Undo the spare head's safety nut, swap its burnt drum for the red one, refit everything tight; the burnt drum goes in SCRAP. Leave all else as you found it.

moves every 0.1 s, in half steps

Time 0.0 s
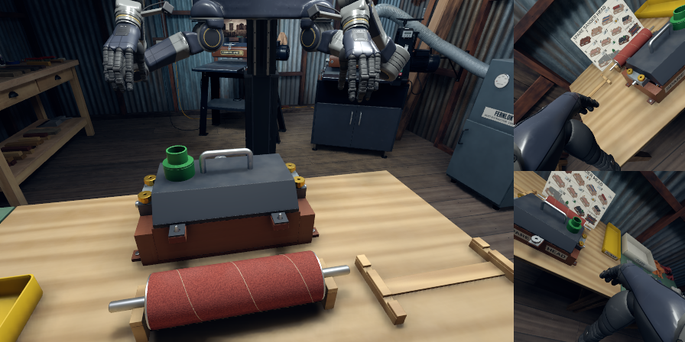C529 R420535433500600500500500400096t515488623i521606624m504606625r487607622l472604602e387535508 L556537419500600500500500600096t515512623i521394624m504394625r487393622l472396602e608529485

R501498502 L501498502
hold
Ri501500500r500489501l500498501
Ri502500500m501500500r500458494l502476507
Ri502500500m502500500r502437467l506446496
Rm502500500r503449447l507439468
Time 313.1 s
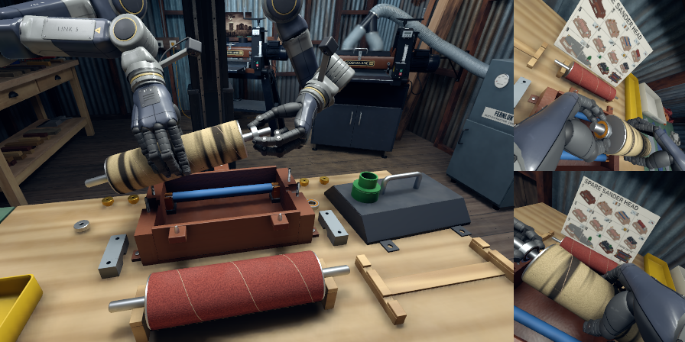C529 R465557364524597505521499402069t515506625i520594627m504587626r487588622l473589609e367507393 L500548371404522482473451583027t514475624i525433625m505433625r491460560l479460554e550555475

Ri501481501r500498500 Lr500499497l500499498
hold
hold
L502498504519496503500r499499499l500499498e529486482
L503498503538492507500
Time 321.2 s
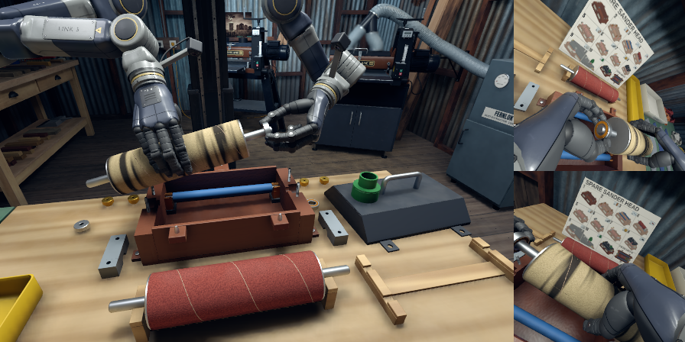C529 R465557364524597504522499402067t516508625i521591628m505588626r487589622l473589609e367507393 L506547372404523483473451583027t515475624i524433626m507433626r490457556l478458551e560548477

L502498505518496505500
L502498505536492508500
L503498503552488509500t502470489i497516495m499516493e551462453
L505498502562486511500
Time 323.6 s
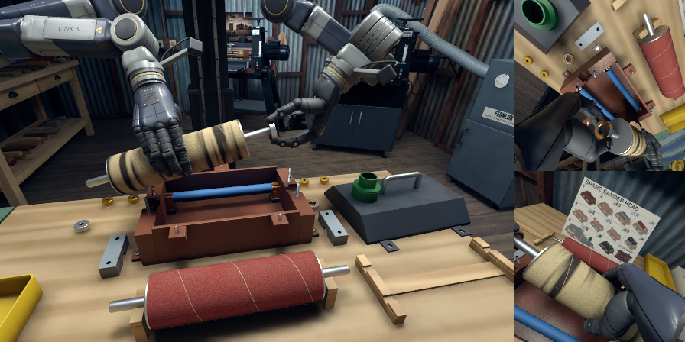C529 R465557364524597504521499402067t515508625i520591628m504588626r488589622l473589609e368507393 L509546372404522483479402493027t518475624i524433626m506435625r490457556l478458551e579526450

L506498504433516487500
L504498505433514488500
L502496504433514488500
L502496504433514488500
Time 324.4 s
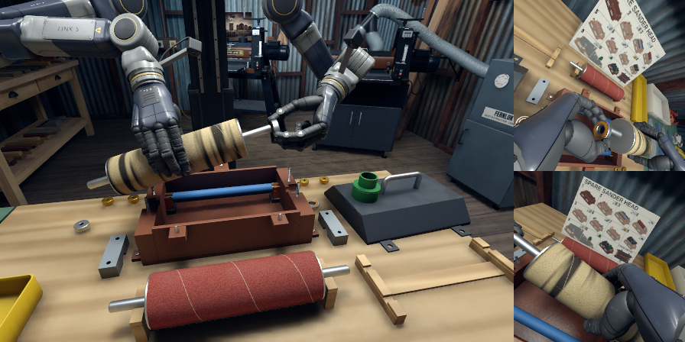C529 R465557364525597505521499402067t515508625i520591628m504589626r487589622l472589609e367507393 L510546373404522483473445579027t513475624i524434626m506433625r490457556l478458551e565545476

L501498502473506494500
L499498503
hold
Lt504470489m499516494
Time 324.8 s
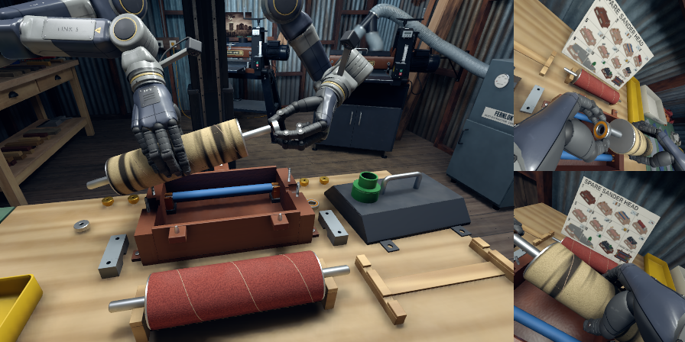C529 R465557364525597505521499402067t515508625i520591628m504589626r487589622l473589609e367507393 L510546373404522483473451583027t513475624i524434626m506433625r490457556l478458551e561548479

hold
hold
L498498505
hold
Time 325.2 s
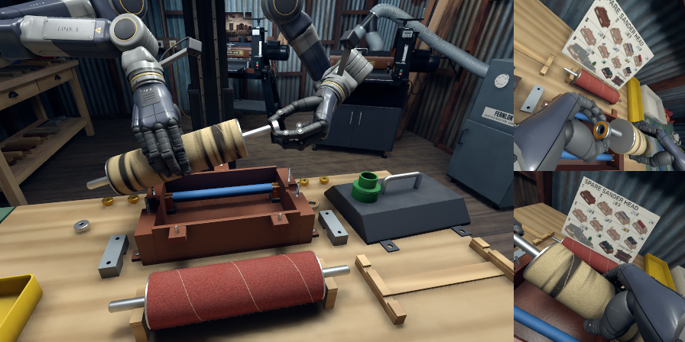C529 R465557364525597505521499402067t515508625i520591628m504589626r487589622l473589609e367507393 L510546373404523483473451583027t513475624i524434626m506433626r490457556l478458551e561548479

hold
hold
L516494506
L535488510
R492492501497500508500 L564484515
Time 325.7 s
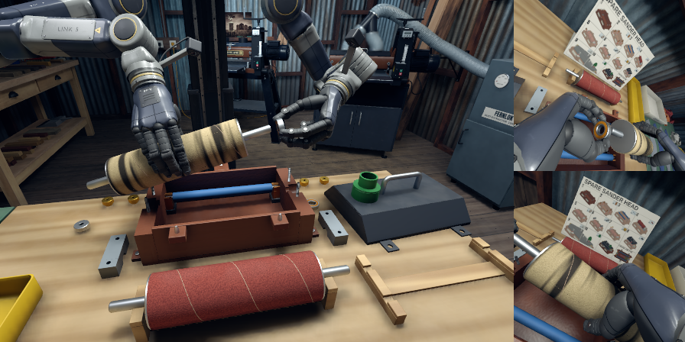C529 R465557364525597505521499402067t515508625i520591628m504589626r487589622l473589609e367507393 L514545374404523483473451583027t513475624i524434626m506433626r490457556l478458551e562547480

R485492500496500515500e507476486 L585480519501500502500t505470489e523478516
R478492501495498524500e516464477 L592480520499500503500e523476516
R477492502494498531500e524460471 L590484519499500503500e518480511
R478492501494498527500e522468477 L568488515e516484506
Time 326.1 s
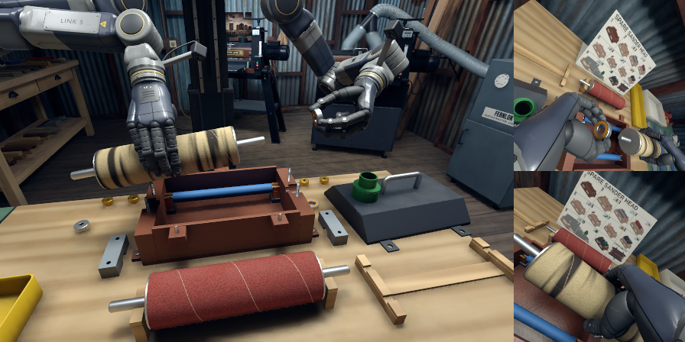C529 R460557364508600501522500402067t515508625i520591628m504589626r487589622l473589609e371501389 L533541377404521482474451583027t515475624i524433626m506433626r490457556l478458551e566543483

R482492499496500520500i501485501r500493500l500497501e517478484 L544492511
R487492501e507488492 L520494506
R493492503499500503500e499492498
Re502494499
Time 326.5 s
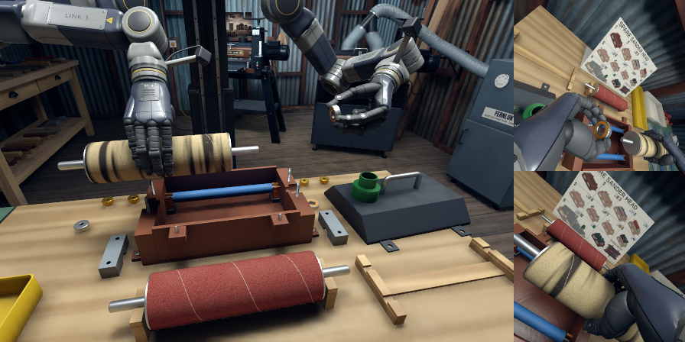C529 R457557363499600500522500402067t515508625i520591628m504589626r487589622l473589609e373499387 L540540378404521483474451583027t515475624i524433626m506433626r490457556l478458551e568541484

hold
hold
hold
hold
L499500503
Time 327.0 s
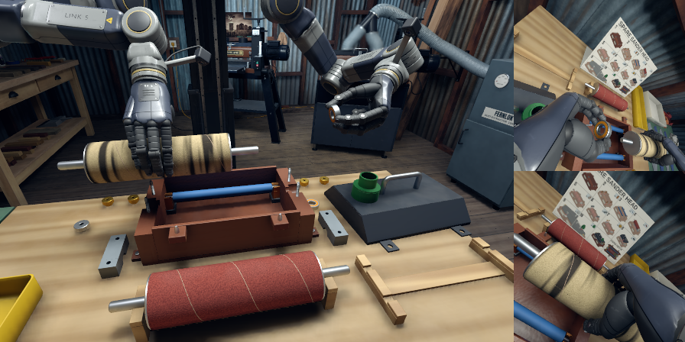C529 R457557363499600500522500402067t515508625i520591628m504589626r487589622l473589609e373499387 L539540378404521483474451583027t515475624i524433626m506433626r490457556l478458551e568541484

hold
hold
hold
Lt502469489m500515494 B503500500
B512501500
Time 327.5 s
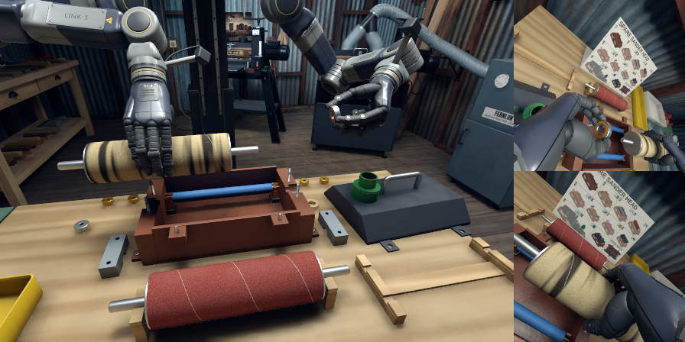C529 R457557363500600500522500402067t515508625i520591628m504589626r487589622l473589609e373499386 L540540378404521483474451583027t515475624i524433626m506433626r490457556l478458551e568541483

B524501500
B535501500
B543502500
B548502500
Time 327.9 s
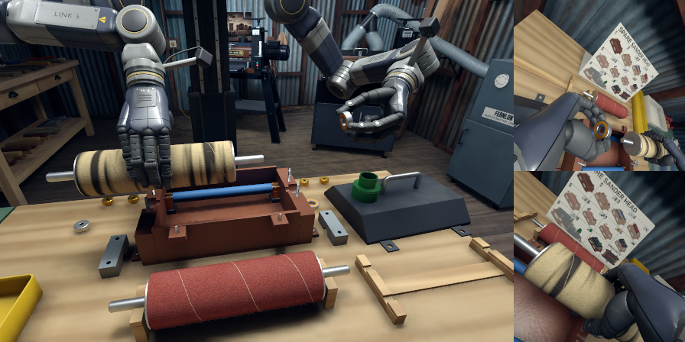C529 R460557350500600499522500402067t515508625i520591628m504589626r487589622l473589609e376499373 L543540364404521482474451583027t514475624i524434626m506433626r490457556l478458551e571541469

B549502500
L498496505 B546502500
R498488510 B539502500
B530501500
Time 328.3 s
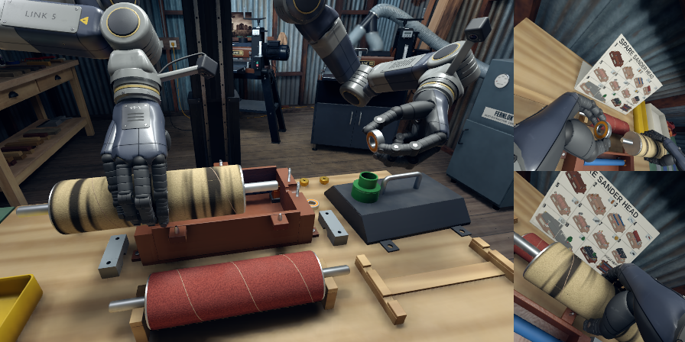C529 R465557329499600500522500402067t515508625i520591628m504589626r487589622l473589609e380499353 L547540343404521483474450583027t514475624i524434626m506433626r490457556l478458551e575541450

L498494510498498501500 B518501500
B507501500
Rt500552484l499497501 L496496511
hold
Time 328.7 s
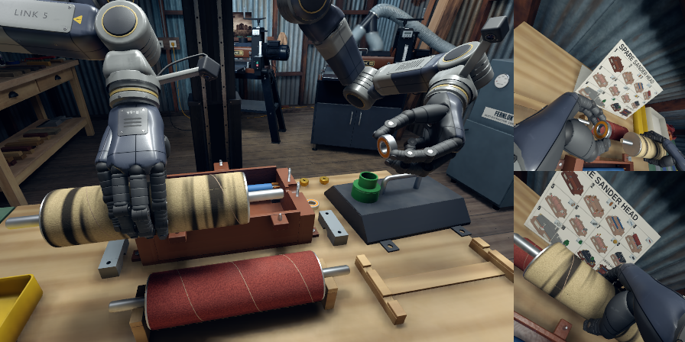C529 R466557325500600500522500402067t515508625i520591628m504589626r487589622l473589609e381499348 L548540339404520482474451583027t514475624i524434626m506433626r490457556l478458551e576541446

hold
hold
hold
hold
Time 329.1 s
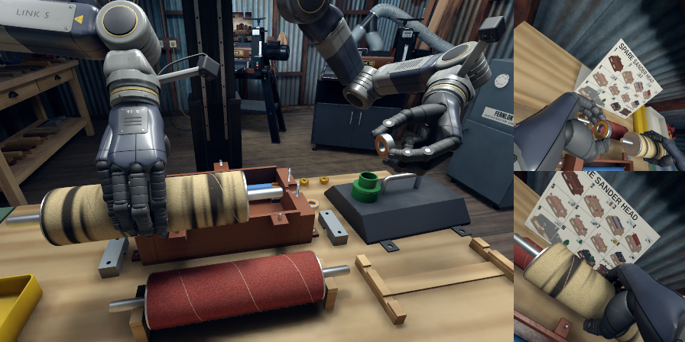C529 R466557325499600500522500402067t515508625i520591628m504589626r487589622l472589609e382499348 L548540339404520482474451583027t514475624i524434626m506433626r490457556l478458551e576541445

hold
hold
hold
R480492496500504500500
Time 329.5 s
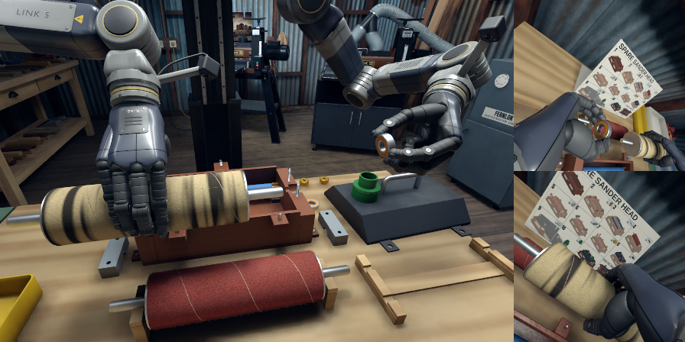C529 R466557325500600500522500402067t515508625i520591628m504589626r487589622l472589609e382499348 L548540340404520482474451583027t514475624i524434626m506433626r490457556l478458551e576541445

R457492488500512500500
R428490477500522500500e452494535
R405488470500532500500e444490545
R389488462498542501500e440490551
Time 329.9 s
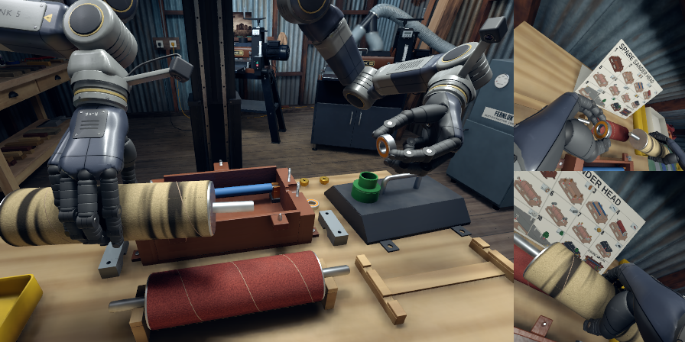C529 R452556320500600500506500400067t515508625i520591628m504589626r487589622l472589609e372498356 L548540339404520482474451583027t514475624i524434626m506433626r490457556l478458551e576541445

R384490456498546501500e449494552
R385494449500542500500e456490548
R388496447500540500500e464490542
R390498442498548501500e484496523
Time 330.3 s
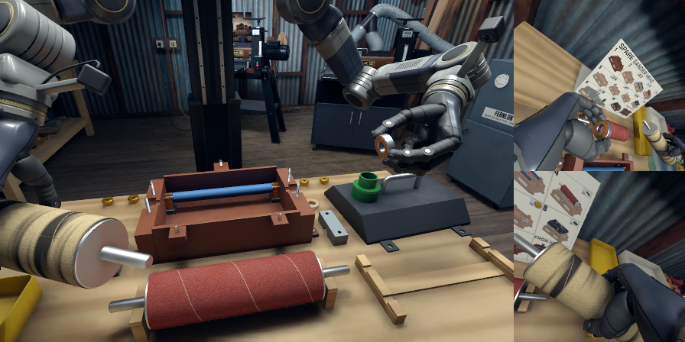C529 R427557309500600500474500404067t515508625i520591628m504589626r487589622l472589609e362497367 L548540339404520482474451583027t514475624i524434626m506433626r490457556l478458551e576542445

R396500435498560501500e502504499
R410508427499572503500e525514469
R425516417501578502500e549518443
R452524412499574503500e570520427
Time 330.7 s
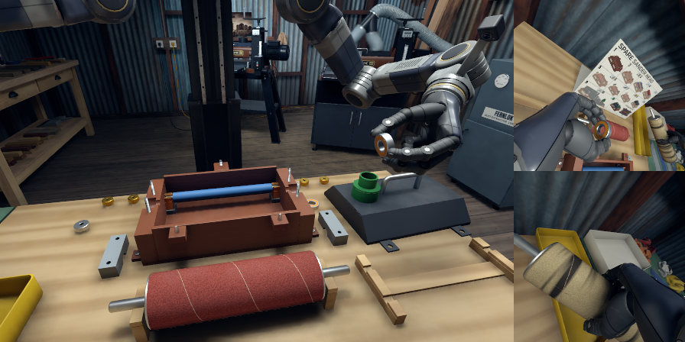C529 R406561292501600501429501430067t515508625i520591628m504589626r487589622l472589609e366500363 L548540340404521482474451583027t514475624i524434626m506433626r490457556l478458551e576541445

R472530414499570503500e587524421
R489530422499558503500e594520427
R497532435499546503500e595518438
R503528457499532503500e579516456
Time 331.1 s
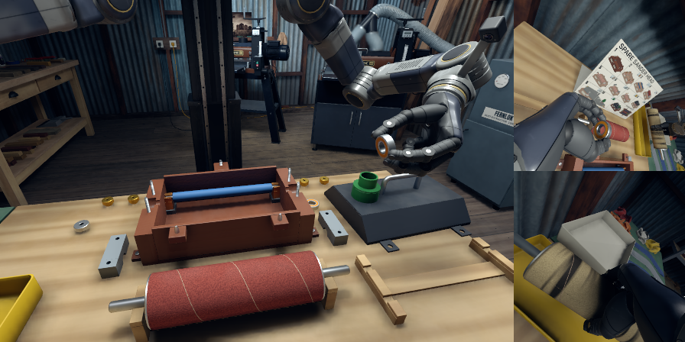C529 R401570274500600501405501468067t515508625i520591628m504589626r487589622l472589609e384505348 L548540339404521482474451583027t514475624i524434626m506433626r490457556l478458551e576541445

R504526480499522503500l501497501e557512475
R504514494496512502500e533508485
R503502501e515504493
Re507502497
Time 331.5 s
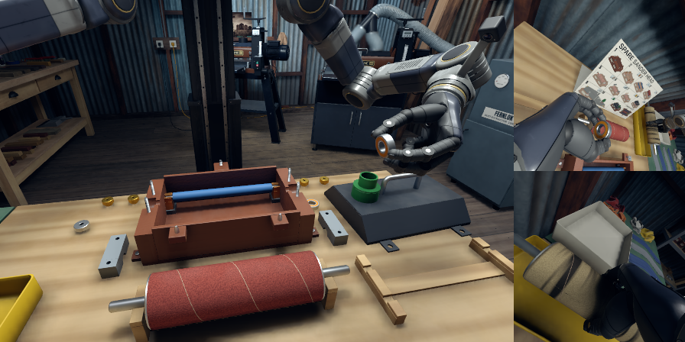C529 R402575271500600500402500478067t515508625i520591628m504589626r487589622l473589609e391508345 L548540339404521482474451583027t514475624i524434626m506433626r490457556l478458551e576542446

hold
R502490504501500502500
hold
hold
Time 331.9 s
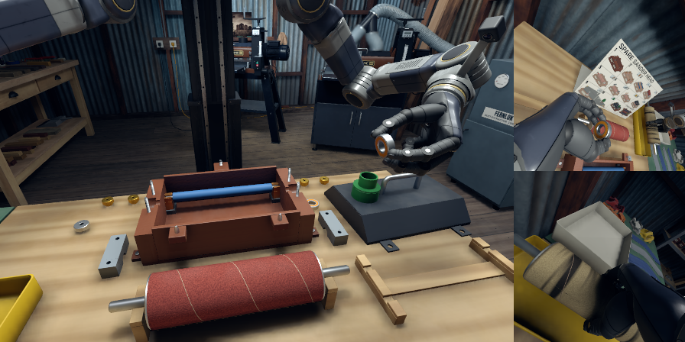C529 R402575270499600501402499478067t515508625i520591628m504589626r487589622l473589609e392508345 L548540339404521482474451583027t514475624i524434626m506433626r490457556l478458551e576541445

R502500504
R502516504
R503534503502500499500
R504542500e528518494
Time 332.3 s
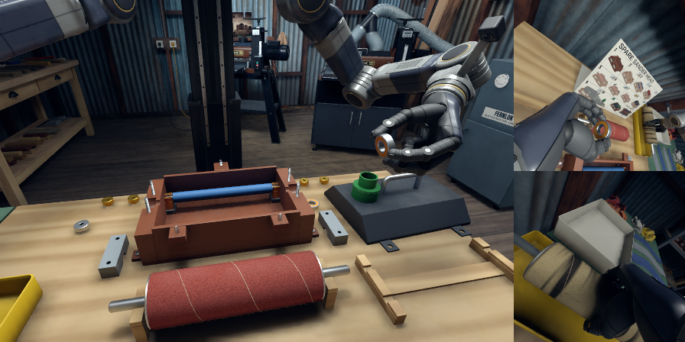C529 R402581270500600501402500478067t515508625i520591628m504589626r487589622l473589609e394511345 L548540339404521482474451583027t514475624i524434626m506433626r490457556l478458551e576541445

R503536501e525514493
R502522504e519512494
R500512504e514508496
R502510504t500551485i500486501m500482497l500497501e515508495
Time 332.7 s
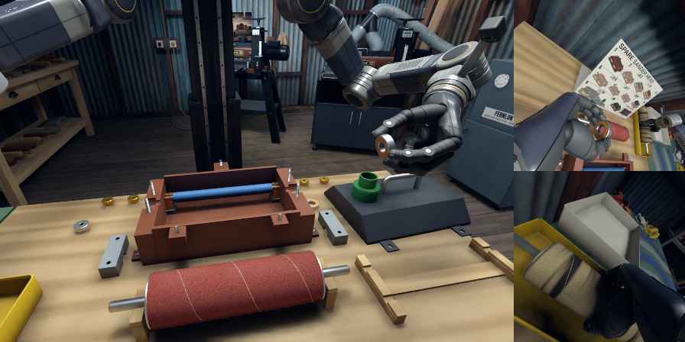C529 R402589270500600501402500478067t515508625i520591628m504589626r487589622l473589609e397514345 L548540339404521482474451583027t514475624i524434626m506433626r490457556l478458551e576541445

R500512504t499526497i500493501m500491499r500497500l500498500e514504496
Rt500499500i500500501m500500501r500501500l500501500
Rt500499500i500501500m500502500r500502500l500502499
Rt500498500i500502500m500503500r500503500l500503499
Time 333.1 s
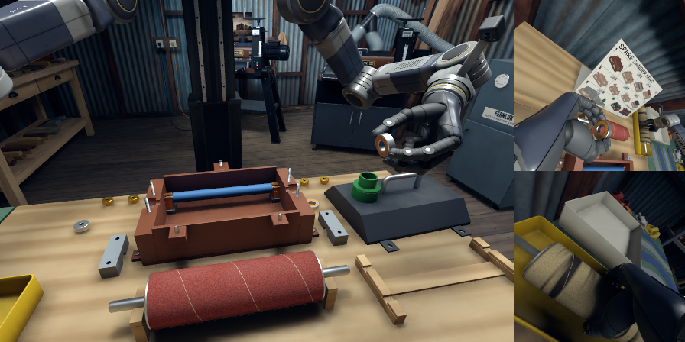C529 R402590270499600501402500478072t515504625i520593628m504590627r487590622l473589609e399514344 L548540340404520482474451583027t514475624i524434626m506433626r490457556l478458551e576541445

Rt500498500i500503500m500504500r500504500l500504499
Rt500491499i500505499m500508500r500509500l500506498
Rt500487499i501508498m500509500r500509500l499509496
Rt500492499i501510497m500504499r501504500l499506498
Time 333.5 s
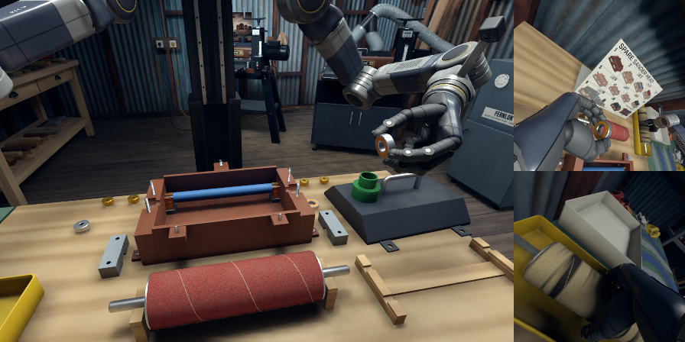C529 R402591270500600501402500478087t515496624i520599626m504598626r487599622l473595607e399514344 L548540340404520482474451583027t514475624i524434626m506433626r490457556l478458551e576541445

R501486502t500495500i501510497m500504499r501503500l499506497
R499466503t500499500i500504498
R496436502i500501500
R499406503i500499501
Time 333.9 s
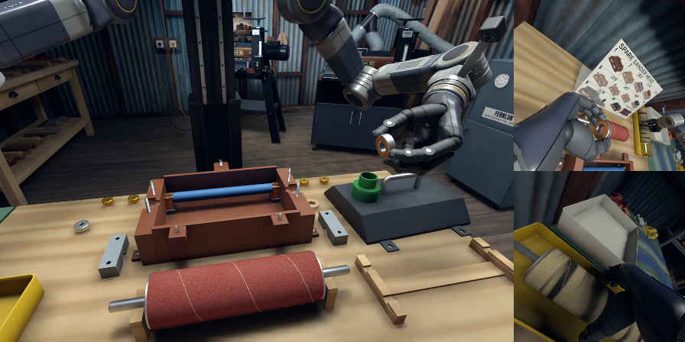C529 R402583270499600501402500478096t515491624i521607624m504601626r488602622l472601604e396511344 L548540340404520482474451583027t514475624i524434626m506433626r490457556l478458551e576541445

R511400515499492498500t500501501e461454502
R528416533501480497500
R548444557502470499500
R568470579500462500500i500499500e459492521
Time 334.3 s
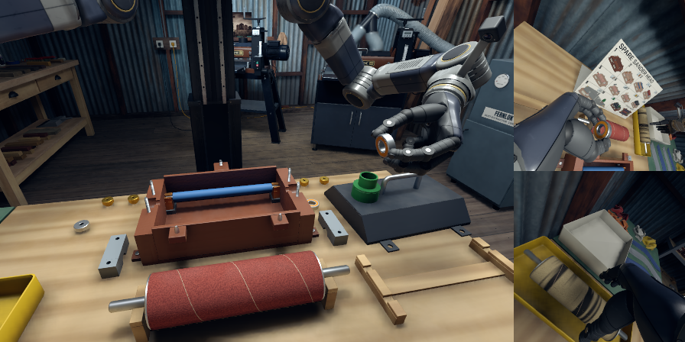C529 R409565277500600501406500465095t515492624i521604625m504601625r488602622l472601604e385504347 L548540340404520482474451583027t514475624i524434626m506433626r490457556l478458551e576541445

R583486592500456500500i500497501e467496519
R587490595502452499500e473502519
R591492590501450497500e489504509
R597494584501448497500e504500498
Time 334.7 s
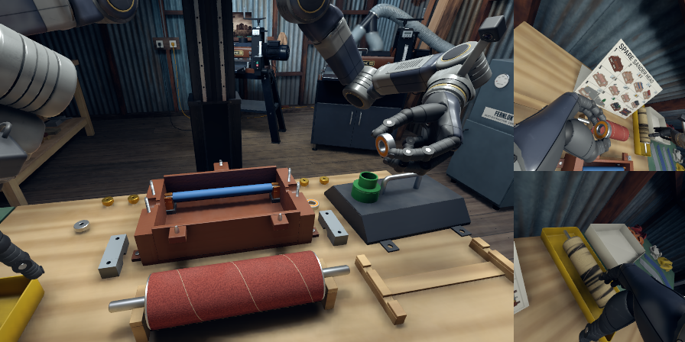C529 R427562297500600500424500435093t515493624i521601626m504601625r488602622l472601604e379503351 L548540340404520482474451583027t514475624i524434626m506433626r490457556l478458551e576541445

R606496571502446499500e519496485
R613496556502444499500e537496475
R618498543502444499500e548498470
R620498533500446500500e560498467
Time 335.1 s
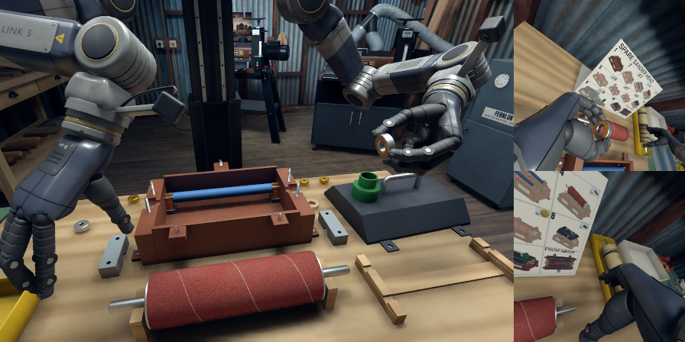C529 R452562309499600501458501409093t515493624i521601626m504601625r488602622l472601604e386503346 L548540340404520482474451583027t514475624i524434626m506433626r490457556l478458551e576541445

R624498527499448498500e568498467
R623498524499450498500e572496470
R617502522499454498500e570498475
R608506521499458498500e571502481
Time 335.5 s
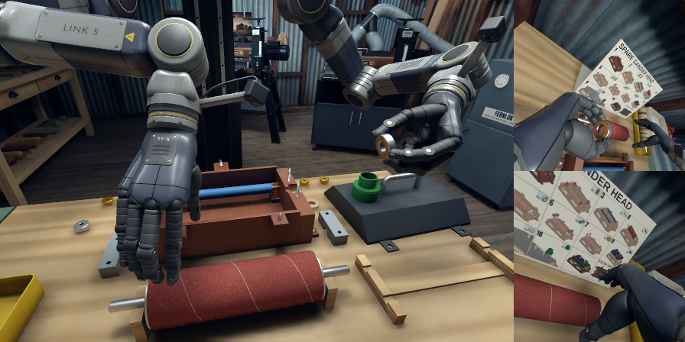C529 R479562315499600500495500400093t515493624i521601626m504601625r488602622l472601604e402502339 L548540340404520482474451583027t514475624i524434626m506433626r490457556l478458551e576541445

R584518517499466498500e554506489
R556534512501472497500
R529542507502478499500
R511542504500484500500
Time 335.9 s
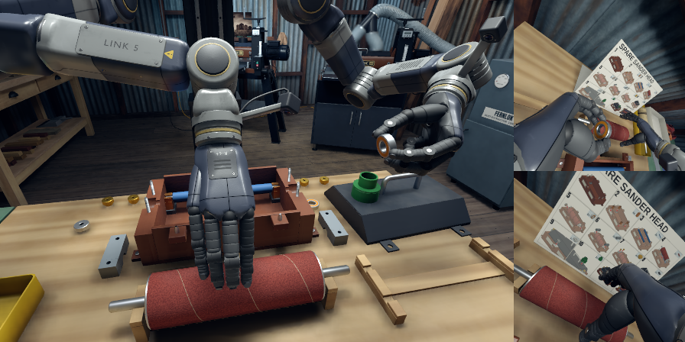C529 R494569317499600501518501402093t515493624i521601626m504601625r488602622l472601604e411504338 L549540340404520482474451583027t514475624i524434626m506433626r490457556l478458551e576541445

R501532502499492498500
R496514502499498498500
hold
hold
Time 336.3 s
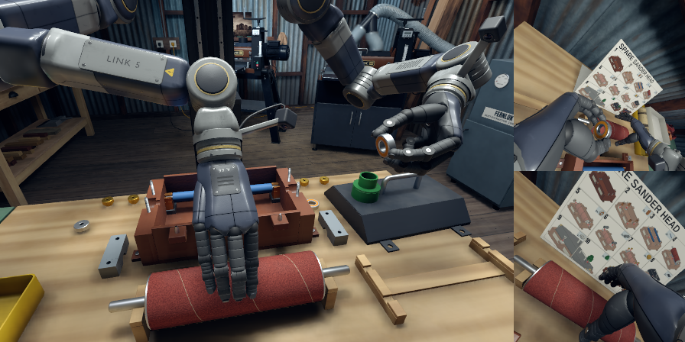C529 R494573317499600500521500402093t515493624i521601626m504601625r488602622l472601604e411507339 L548540340404520482474451583027t514475624i524434626m506433626r490457556l478458551e576541445

hold
hold
Lt501469489i498516495m500514495
R496498500
hold
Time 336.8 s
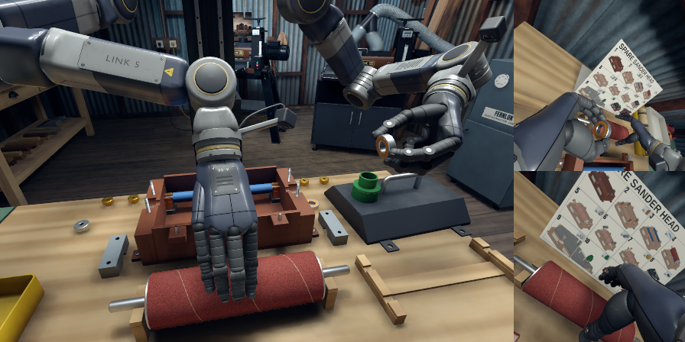C529 R494573317499600500521500402093t515493624i521601626m504601625r488602622l472601604e410507339 L549540340404520482474451583027t512474624i524434626m507432626r490457556l478458551e576541445

R498498501 Lt504470489m499516493
hold
hold
R496512502
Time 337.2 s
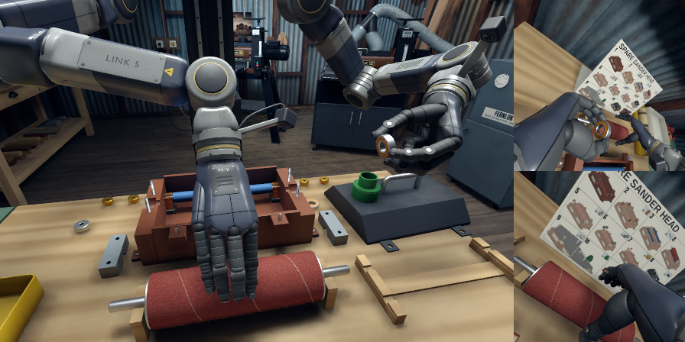C529 R494573317500600500521500402093t515493624i521601626m504601625r488602622l472601604e410507339 L549540340404520482474451583027t512474624i524434626m506433626r490457556l478458551e576541445

R496526502
R498536501e508514503 Lt506470489
R499540503e506516504
R498542501e504518505
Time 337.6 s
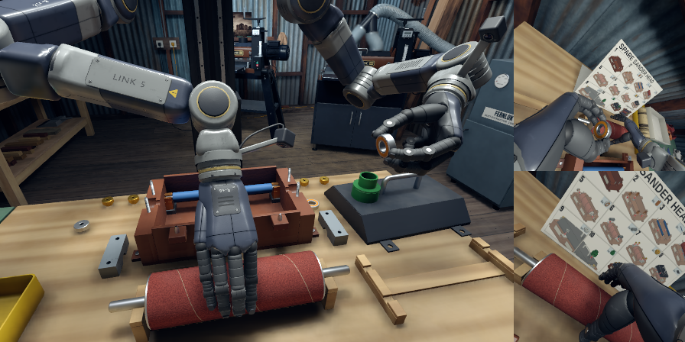C529 R494581317499600500521501402093t515493624i521601626m504601625r488602622l472601604e411510340 L549540340404520482474451583027t514475624i524434626m506433626r490457556l478458551e576541445

R498540501499500498500
R498534501
R499528503
R499516503
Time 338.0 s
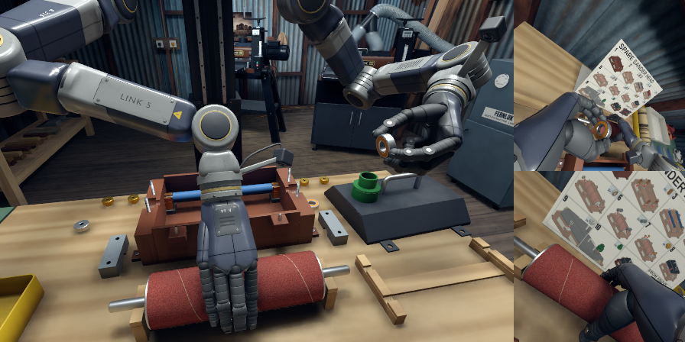C529 R494589317500600500521500402093t515493624i521601626m504601625r488602622l472601604e412514341 L548540340404520482474451583027t514475624i524434626m506433626r490457556l478458551e576541445

hold
hold
R496498502t500503500i500499500m500496500r500497499
Rt500504500
Rt500504500m500495500r500496500
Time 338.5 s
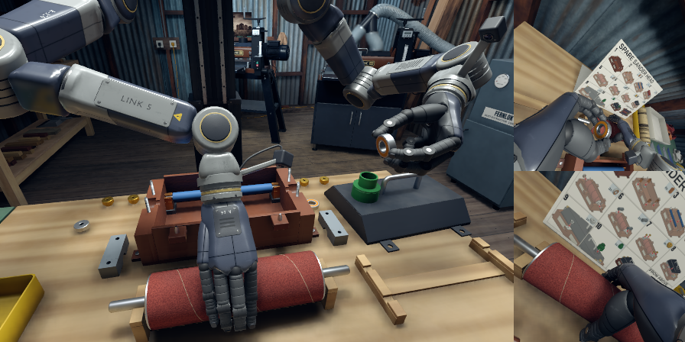C529 R494589317500600500521500402088t515495625i521598627m504599625r488599621l472601604e412515341 L549540340404520482474451583027t514475624i524434626m506433626r490457556l478458551e576541445

Rt500504500i500506499m500495500r500495500
Rt500504500m500495500r500494500
Rt500504500m500495500
Rt500504500m500495500r500495500l500503498
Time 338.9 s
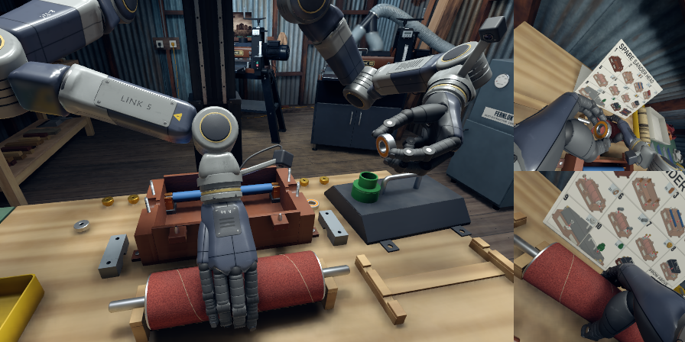C529 R494589317500600500521500402082t515501625i521603625m504593625r488593621l472601604e412515341 L549540340404520482474451583027t514475624i524434626m506433626r490457556l478458551e576541445

Rt500504500m500495500r500495500
Rm500495500r500495500
Rt500503500m500501500r500499500
Rt500503500m500501500
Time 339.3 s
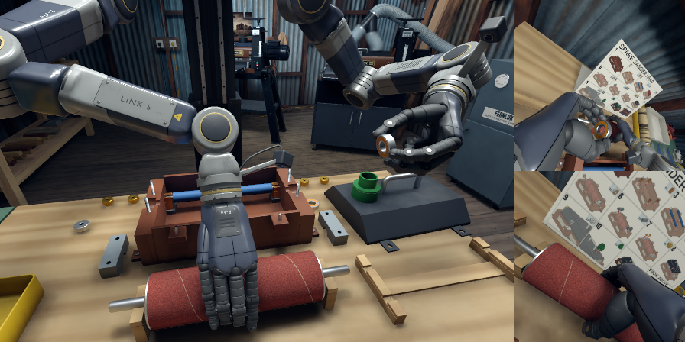C529 R494589317500600500521500402078t515504625i521604625m504590626r488590621l472604602e412515341 L549540340404520482474451583027t514475624i524434626m506433626r490457556l478458551e576541445

Rt500518500i500487503m500495500r500499500l500500501
Rt502537494i499476503m500488498r500495500l500499501
Rt504552486i499469502m500483497r500492500l500498502
R499496498t504549486m500482497r500491500l500497502
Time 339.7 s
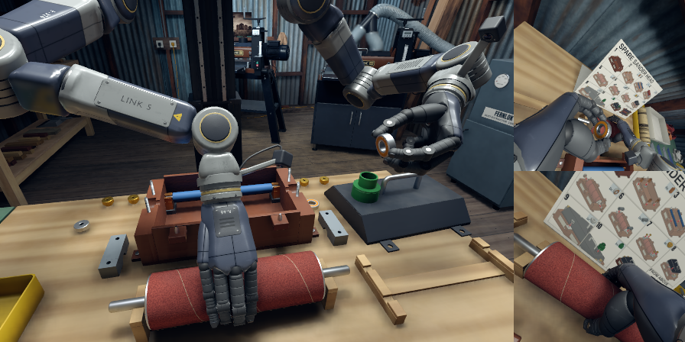C529 R494589317500600500522500402066t516509625i520591627m504590625r488590621l472602603e412515341 L548540340404520482474451583027t514475624i524434626m506433626r490457556l478458551e576541445

R499486498t504550484i500478499m500480497r500490500
R499474498
R498462501l500498501
R497460503t501550484l500498501e499476492
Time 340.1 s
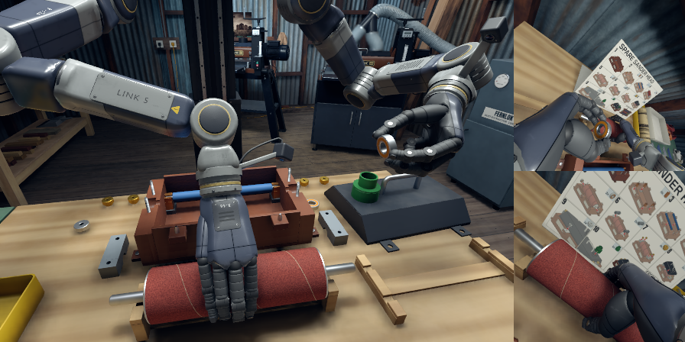C529 R494585317500600501521501402065t518510625i520591626m503590625r487589621l472600605e411514341 L549540339404520482474451583027t514475624i524434626m506433626r490457556l478458551e576541445

R497466503e504482494
R499478503e501492497
Rt499550484e502498499
hold
